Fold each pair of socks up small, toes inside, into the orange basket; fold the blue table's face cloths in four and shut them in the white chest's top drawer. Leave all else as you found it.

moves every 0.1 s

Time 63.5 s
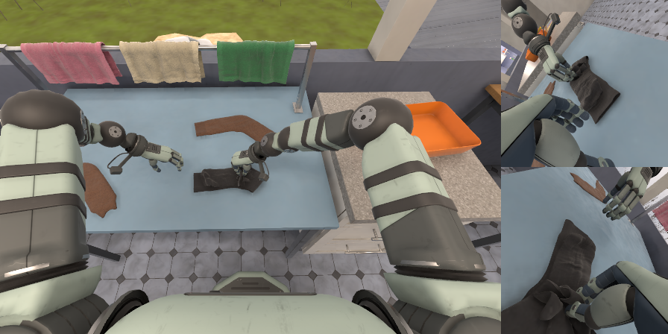C558 R488661350500600499404500527002t515529605i518544606m505544605r489540603e550563312 L427649346500600500401500487056t512495605i518426605m503426605r490426602e421555307 E500557

hold
hold
R501499500
hold
hold
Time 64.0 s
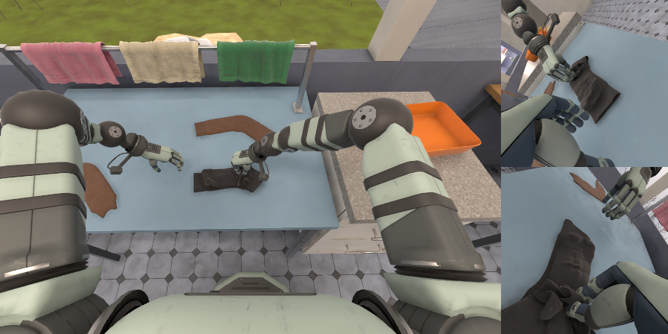C558 R488660350500600499404500527002t515529605i518544606m505544605r489540603e550563312 L427649346500600500401500487056t512495605i518426605m503426605r490426602e421555307 E500557

R501500499
hold
Rt503537480i498479489m499491495r500500499
Rt500519491i499495497m499501498r500507500
Rt498497499i500510500m499512500r500516500
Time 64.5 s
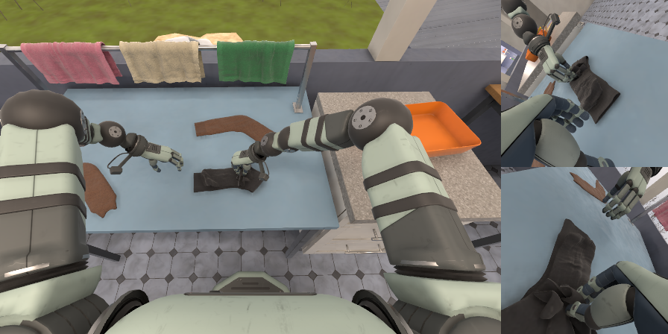C558 R488661350500600499404500527003t515531604i517546606m505547605r489544603e550563312 L427649346500600500401500487056t512495605i518426605m503426605r490426602e421555307 E500557

Rt498487499i500515499m498515500r500516500
Rt498484500i500516498m498514500r501511499
Rt499488500i500510499m499508500r501508499
Rt500496500i500503500m500502500
Rr500503500
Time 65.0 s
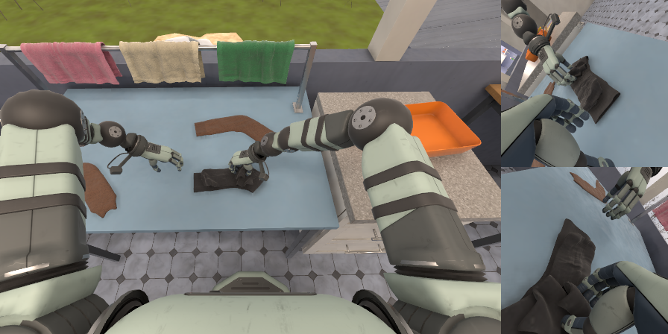C558 R488661350500600499404500527032t513517604i517562605m503561605r490561602e550563312 L427649346500600500401500487056t512495605i518426605m503426605r490426602e421555307 E500557

Rt500501500
hold
hold
hold
hold
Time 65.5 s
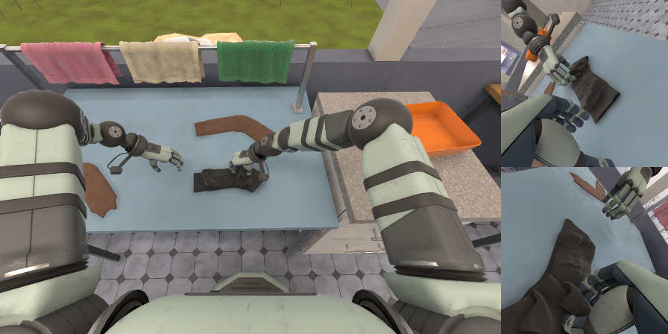C558 R488661350500600499404500527030t513518604i517561605m503561605r490561602e550563312 L427649346500600500401500487056t512495605i518426605m503426605r490426602e421555307 E500557

Rt500503500i500499500r500497500
Rt500507499i500496499m500498499r500495500
Rt501510498i500494499m500497499
Rm500497500r500497500
Rt500502500i500499500r500498500
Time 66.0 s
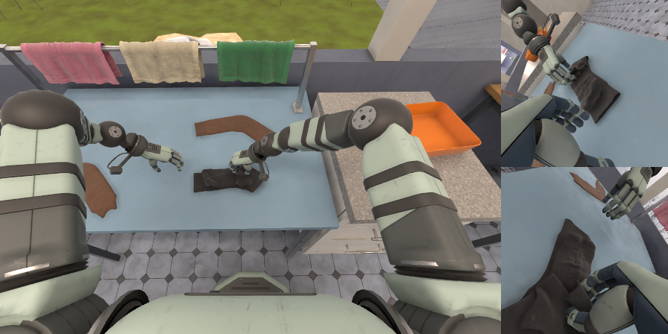C558 R488661350500600499404500527017t513527602i517555604m503558604r490556602e550563312 L427649346500600500401500487056t512495605i518426605m503426605r490426602e421555307 E500557

Rt500498501r500497500
hold
Rt500498501r500498500
Rt500498501i500501501
R501492499t499495501i500503501m500502501r500503501
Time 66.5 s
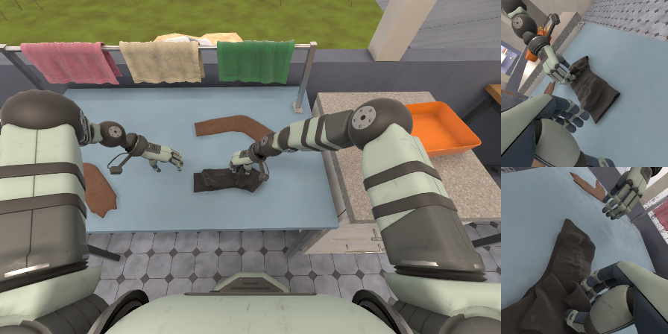C558 R488660350500600499404500527021t513524604i517557605m503557605r490553602e550563312 L427649346500600500401500487056t512495605i518426605m503426605r490426602e421555307 E500557

R501483499t499488501i500510501m500510501r500512501
R501476499t500482500i500516500m500516500r500519500e506486498
R502474498t500483500i500515500m500515500r500515500
R505474497501504500500r500512499
R510475496501509500500t500495500i500504500
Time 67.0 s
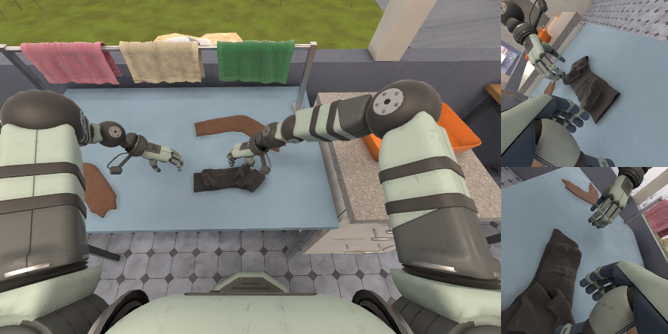C558 R490648350500600500405500531058t512504605i518575605m503575606r490574602e553554310 L427649346500600500401500487056t512495605i518426605m503426605r490426602e421555307 E500557

R517476493500512500500
R525478490500514500500
R530482489500515500500
R531486488500515500500
R529490489500515499500
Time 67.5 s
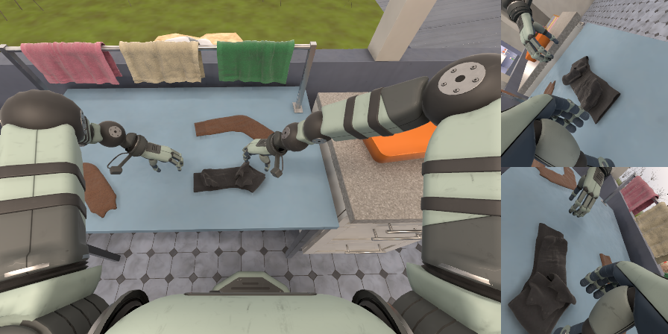C558 R503639345500600500417500555060t513503605i518575606m503575606r490576602e564541304 L427649346500600500401500487056t512495605i518426605m503426605r490426602e420555308 E500557

R527493490500515499500
R526495490500515500500
R525496490500514500500
R524497491500513500500
R522498491500512500500e514498493
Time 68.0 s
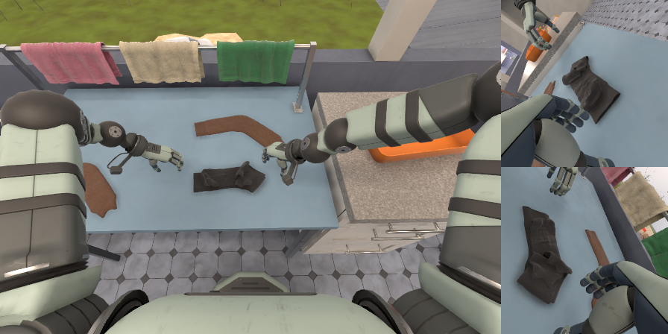C558 R516637340500600500434500575060t513503605i518575606m503575606r490576602e573536299 L427649346500600500401500487056t512495605i518426605m503426605r490426602e420556308 E500557

R520499492500511499500e513499494
R517499493500509499500e509498495 L501499499
R511499495500506500500
hold
R501499499
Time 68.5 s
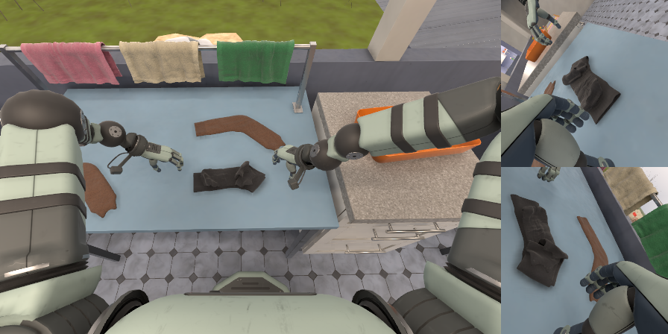C558 R522636338500600500443500582060t513503605i518575606m503575606r490576602e578535296 L427649346500600500401500487056t512495605i518426605m503426605r490426602e420556308 E500557

hold
hold
hold
hold
hold
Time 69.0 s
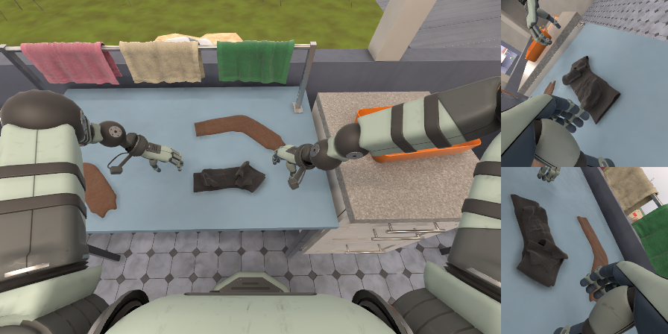C558 R522636338500600500443500582060t513503605i518575606m503575606r490576602e578535296 L427649346500600500401500487056t512495605i518426605m503426605r490426602e420555308 E500557

hold
L508500498t500498500i500503500m500502500r500502500
L516500497t500495500i500506500m500506500r500506500
R500500499 L521501497t500492500i500509500m500509500r500509500
L522502496t500490500i500505500m500510500r500510500
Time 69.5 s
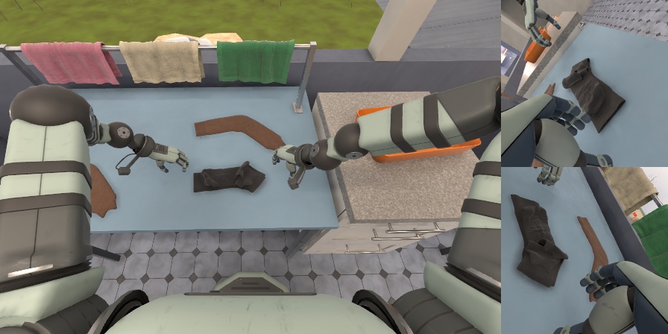C558 R522636338500600500443500582060t513503605i518575606m503575606r490576602e578535296 L433650346500600500401500487043t513489605i518434605m503433605r490433602e425554308 E500557

L523504496t500496500i500505500m500505500r500505500
L523506496t500497500i500505500m500504500r500504500
L521508496t500500499i500501500m500501500
L520509497t501491498i500505499m500504499
L517510497t500499500i500501500m500501500
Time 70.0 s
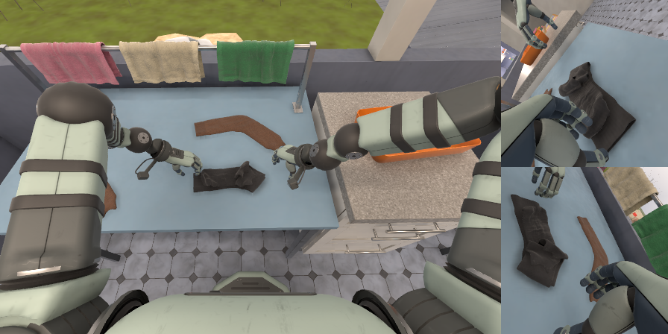C558 R522636338500600500443500582060t513503605i518575606m503575606r490576602e578535296 L444654344500600500401500487030t513482604i518439605m504440605r490438602e432554310 E500557

L514512497500499500500t500498500i500502500m500501500
L511514498t500490498i500506499m500503499
L510516498500499500500t500500501i500499500m500499500
R500499499 L508517498500499500500t500502501
L505515499500499500500i500497501
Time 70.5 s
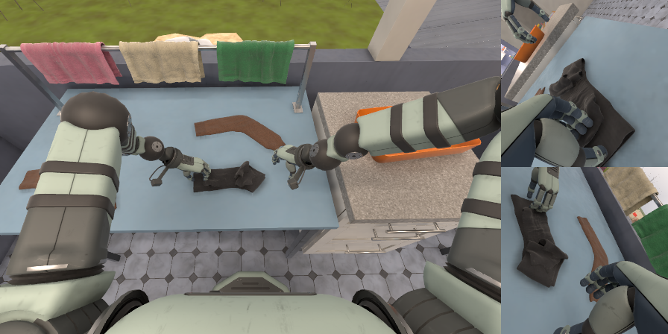C558 R522636338500600500443500582060t513503605i518575606m503575606r490576602e578535296 L450663344500600500401500486029t513481605i518439605m503439605r490438602e436559311 E500557

L503508499500499500500
hold
Lt500501500
hold
L500500499
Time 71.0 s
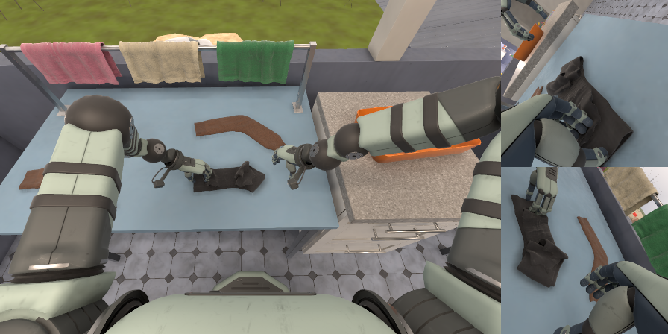C558 R522636338500600500443500582060t513503605i518575606m503575606r490576602e578535296 L450664344500600500401500485030t513482605i518439606m503439605r490438602e436561312 E500557

L500501499
L500502499
L500502499
L500502498i500499500
L499502498
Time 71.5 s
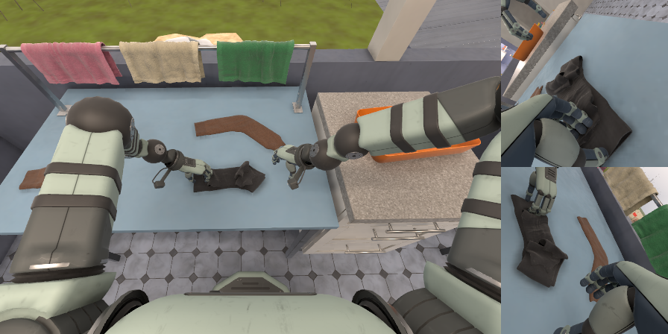C558 R522636338500600500443500582060t513503605i518575606m503575606r490576602e578535297 L450665344500600500401500485030t513482605i517440605m503439605r490438602e436562312 E500557

L499502499
hold
hold
hold
L500503498
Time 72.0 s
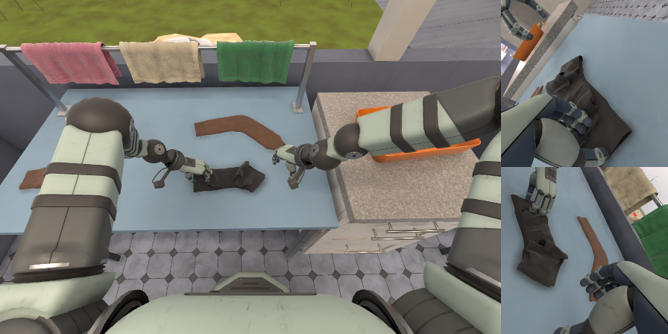C558 R522636338500600500443500582060t513503605i518575606m503575606r490576602e578535297 L450665344501600500401501485031t513482605i518439605m503439605r490438602e435562312 E500557

Lm500499501
Li500498500
Lr500500499
hold
Lt500498500i501500500m500501501r500502500
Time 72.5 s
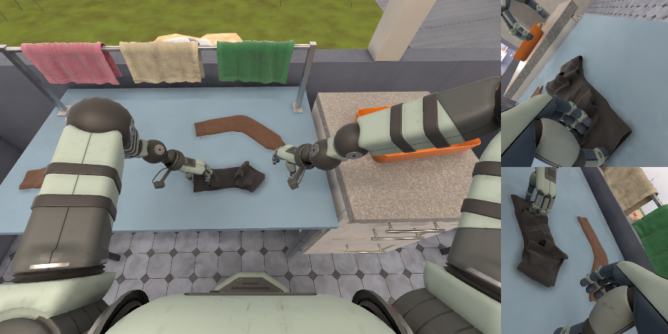C558 R522636338500600500443500582060t513503605i518575606m503575606r490576602e578535297 L450665344501600500401501485030t513483605i518439605m503439605r490439602e435562312 E500557

L500502499t500495500i500504500m500504500r500504500
L501502499t500495500m500505500
L502502499t500495500i500504500m500505500r500504500
L502502498t500495500i500504500m500504500r500504500
L501502499t500495500m500504501r500504500
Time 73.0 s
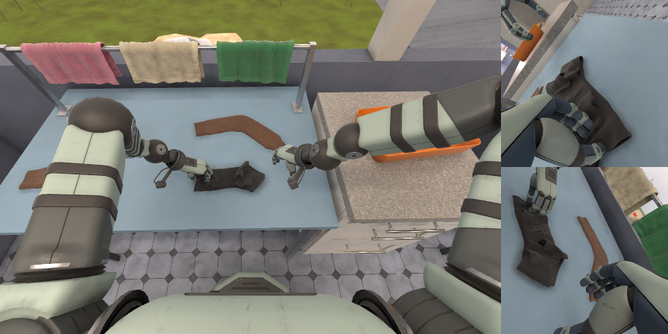C558 R522636338500600500443500582060t513503605i518575606m503575606r490576602e577535297 L451665344501600500401501485018t513476605i518445605m504446605r490444602e436562312 E500557

L501502499t500495500i500503501m500504501r500504500
L502502499t500495500i500504500m500505500r500504500
Lt500495500i500504500m500505500r500504500
L501502499t500495500i500505500m500505500r500504500
L501502499t500494500m500505500r500504500
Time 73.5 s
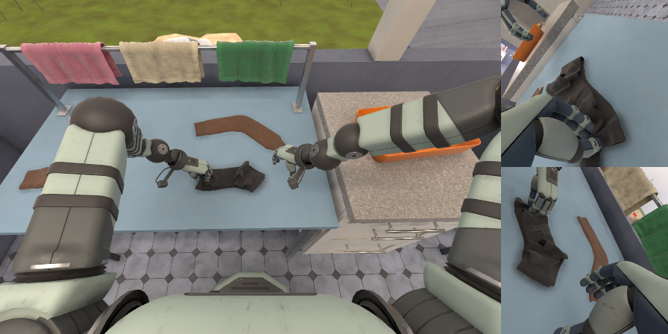C558 R522636338500600500443500582060t513503605i518575606m503575606r490576602e577535297 L452665345500600500401500485005t513470605i518451605m504453605r490450602e437562312 E500557

L502502498t500494500i500505500m500505500r500504500
Lt500493500i500505500m500505500r500504500
L501503499t500491499i500506500m500506500r500505500
L500503499t500495498i500506499m500506499r500505500
Li500507498m500502499r500505500
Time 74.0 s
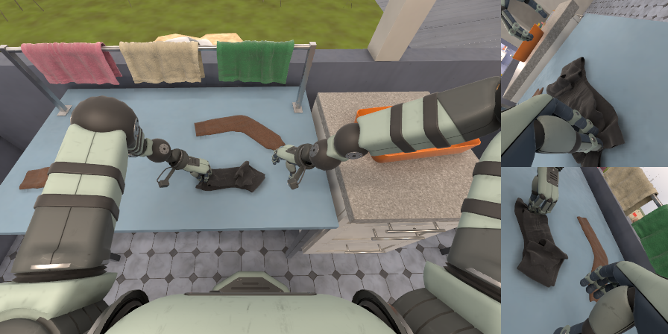C558 R522636338500600500443500582060t513503605i518575606m503575606r490576602e577535297 L453664345500600500401500485001t512470607i518456606m503457607r489457602e437562312 E500557

L499503498t501482495i499507497m500504497r500506500
L499502498t503467487i498514494m501508495r500504500
Lt506455476i498521489m501512493
Lt507453472i496523487m501514492
Lt507455473i495520489
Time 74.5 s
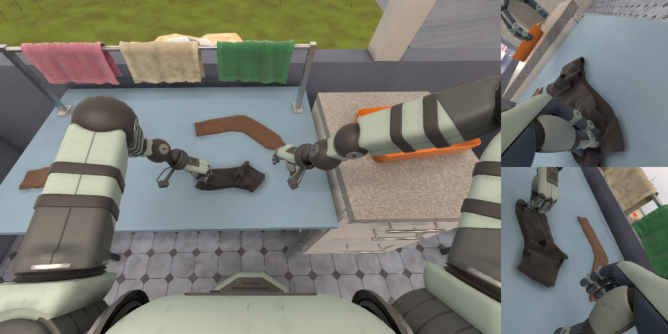C558 R522636338500600500443500582060t513503605i518575606m503575606r490576602e578535297 L453664344500600500401500485000t512465606i518459605m504456606r489461602e438562312 E500557

Li497521488
Lm500515492
hold
hold
L501496499
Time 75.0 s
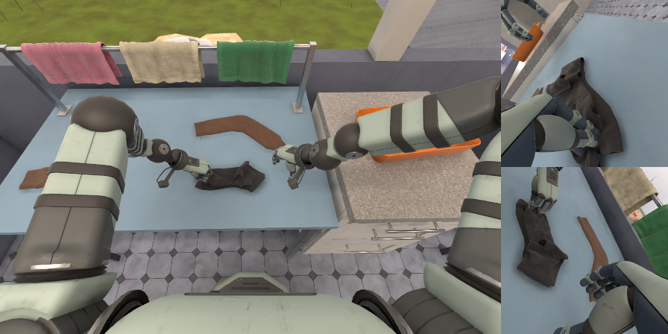C558 R522636338500600500443500582060t513503605i518575606m503575606r490576602e578535297 L453664344500600500401500485000t511464605i518458605m503455606r489461602e438562312 E500557

L502491500
L503487500
L504484499t509465477
L506482499500501500500
L507481499i498519489
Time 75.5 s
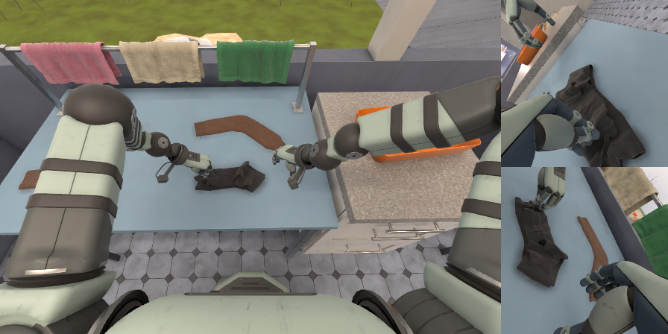C558 R522636338500600500443500582060t513503605i518575606m503575606r490576602e578535296 L455657344500600500401500486000t511456603i518460604m503457606r489462602e440555311 E500557

L509481499500502500500
L511481500500503500500t502506502i500498501m500502499r500496500
L514482500500504500500t502507502
L516483500500504500500t502506501r500497500
L517485500500504500500
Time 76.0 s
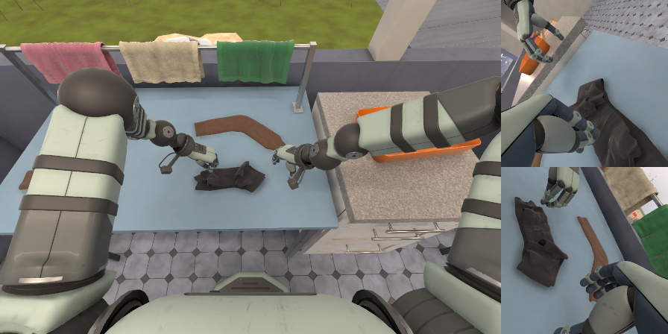C558 R522636338500600500443500582060t513503605i518575606m503575606r490576602e578535296 L462647345500600500400500491000t510460604i518458606m503457606r489458602e444548309 E500557

L517488500500504500500t502499499i499503499m500503498
L517491500500503500500i500502499
L517492499500503500500t502500500i501501500m500502499
L518493499500503500500t501503500i501498500m500501499
L517494500500503500500t501504500i501497501m500501500
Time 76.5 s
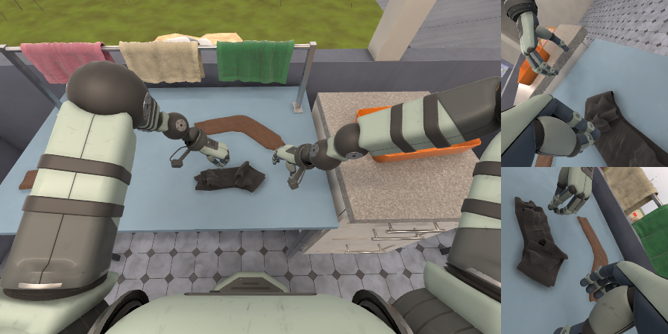C558 R522636338500600500443500582060t513503605i518575606m503575606r490576602e578535296 L472643345500600500400500498000t510461603i519460605m502457606r489458602e450545308 E500557

L515496500500502500500t501503500
L513497499500502500500t501501500i501498501
L508498499t501499500m500501499
L502499499
Lt501500500
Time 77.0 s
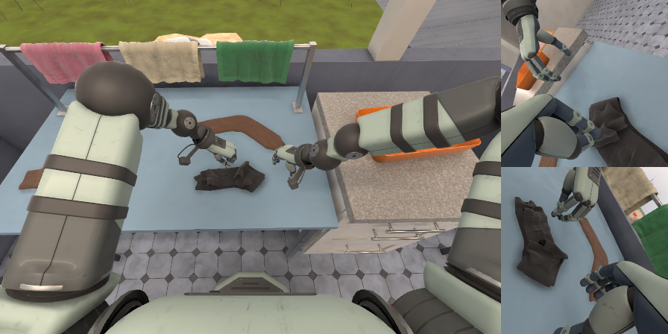C558 R522636338500600500443500582060t513503605i518575606m503575606r490576602e577535296 L476642346499600499400499500000t511461602i519458605m502457606r489458602e453545307 E500557

hold
hold
hold
hold
L499499499
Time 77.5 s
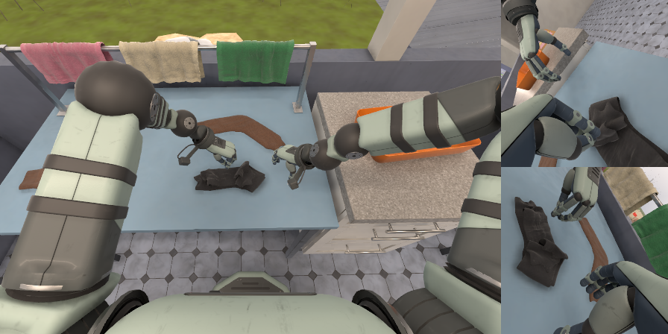C558 R522636338500600500443500582060t513503605i518575606m503575606r490576602e577535296 L476642346499600499400499500000t511461602i519458605m502457606r489458602e453545307 E500557

hold
hold
hold
hold
hold
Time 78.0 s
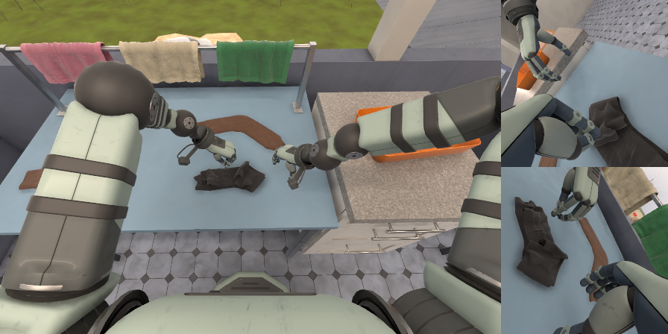C558 R522636338500600500443500582060t513503605i518575606m503575606r490576602e577535296 L476642346499600499400499500000t511461602i519458605m502457606r489458602e453545307 E500557

hold
L499500498
hold
L497500499t500504501i501497501m500498500r500497501
L493499499501499500500t500517503i501486503m499486502r499489501
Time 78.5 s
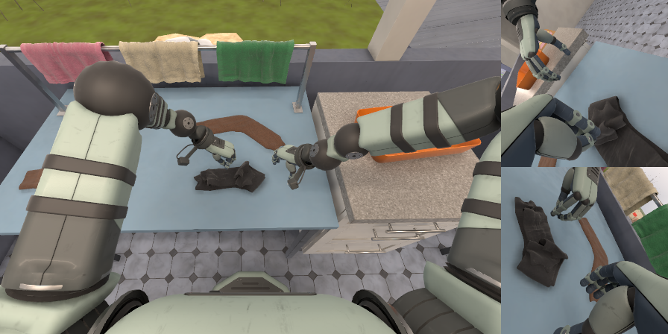C558 R522636338500600500443500582060t513503605i518575606m503575606r490576602e577535296 L475642346499600500400499500000t511462603i520456606m502456606r489456603e452545307 E500557

L488500498501498500500t500529502i502475502m499474502r500479501
L486500498500498499500t500528500i500474500m500474500r500478500
L486501498500498499500i499483499m501484498r501485499
L485502498500498500500t501508499i498489498m502494498r500490499
L484503498500497500500t501503500i498497498
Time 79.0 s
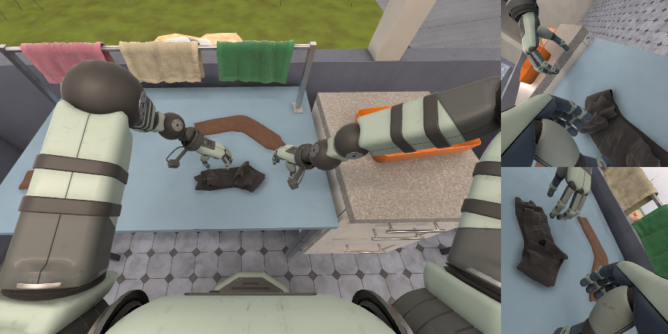C558 R522636338500600500443500582060t513503605i518575606m503575606r490576602e578535296 L468643345500600500400500496051t511492604i519428607m503429606r489431603e449545308 E500557

L484504498500497500500
L485504498500497500500
L485505498501497500500t501499500i499501499
L486505498501497500500
L487506498500497500500t501499501
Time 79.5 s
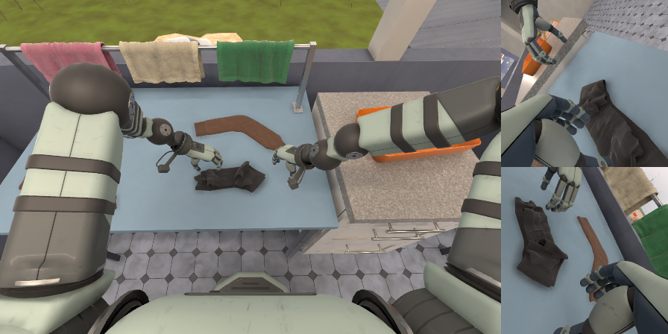C558 R522636338500600500443500582060t513503605i518575606m503575606r490576602e578535296 L460646345500600501400500490050t512492604i518430605m503429606r489429602e444546308 E500557

L488507499
L489508499500498500500
L490509498
L490511498500499500500
L492512498500499500500
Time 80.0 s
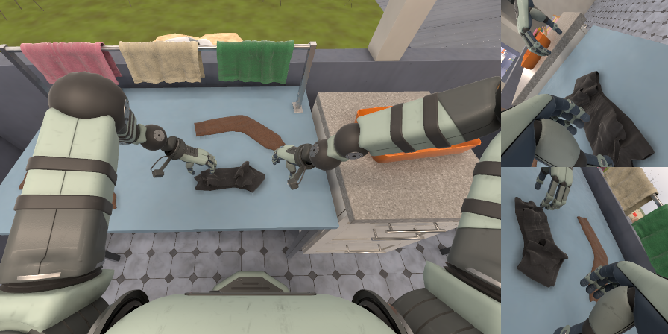C558 R522636338500600500443500582060t513503605i518575606m503575606r490576602e578535296 L454652344500600500401500487050t513492605i518430605m503429606r489429602e440550310 E500557

L493512498500498500500
L494511499
L495510498
L497506498
hold
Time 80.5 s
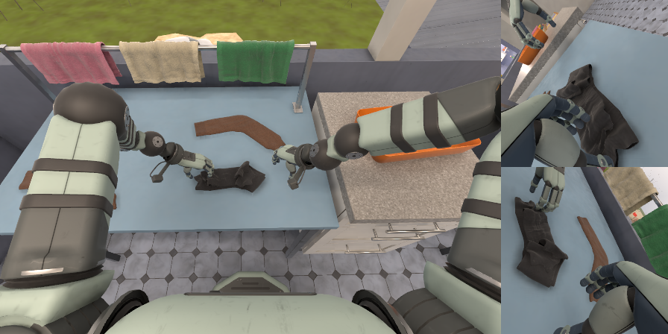C558 R522636338500600500443500582060t513503605i518575606m503575606r490576602e578535296 L452657344500600500401500486050t513492605i518430605m503429606r489429602e437555311 E500557

hold
hold
hold
hold
L501499499
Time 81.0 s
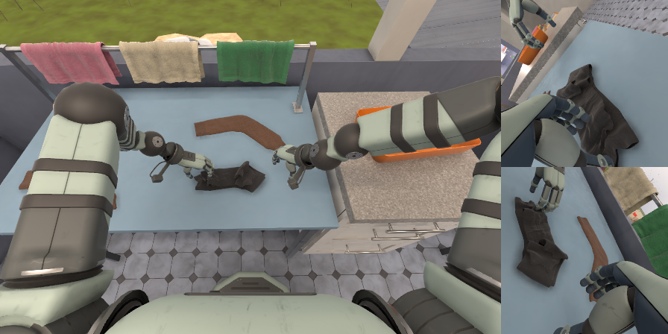C558 R522636338500600500443500582060t513503605i518575606m503575606r490576602e578535296 L452656344500600500401500486050t513492605i518430605m503429606r489429602e437555311 E500557

hold
L501499499
hold
hold
L502504500
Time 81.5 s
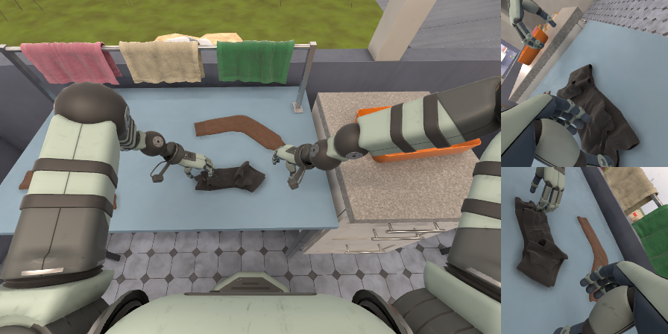C558 R522636338500600500443500582060t513503605i518575606m503575606r490576602e578535296 L452657344500600500401500486050t513492605i518430605m503429606r489429602e437555311 E500557

L505508501
L507512502
L508513502
L507512502501501500500
L506510501
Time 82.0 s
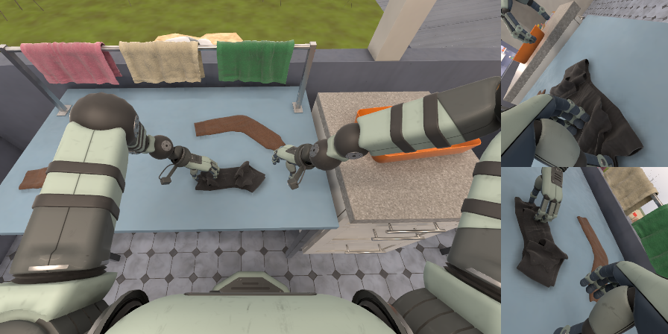C558 R522636338500600500443500582060t513503605i518575606m503575606r490576602e578535296 L456663346500600501401500487050t513492605i518430605m503429606r489429602e438560312 E500557

hold
L501501499
hold
hold
L500500498
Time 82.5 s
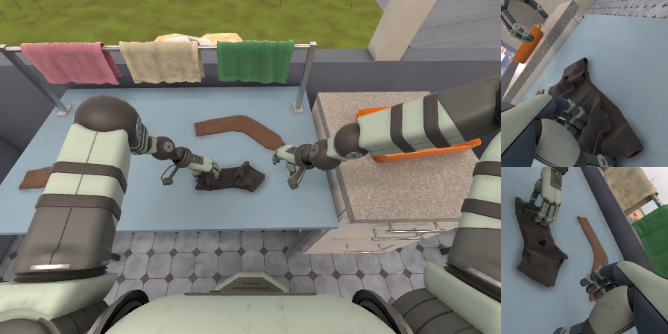C558 R522636338500600500443500582060t513503605i518575606m503575606r490576602e578535296 L456664346500600501401500487050t513492605i518430605m503429606r489429602e439561312 E500557

L500502498
L500502499
L500502499
L500502499
L500502499i500499500m500500499
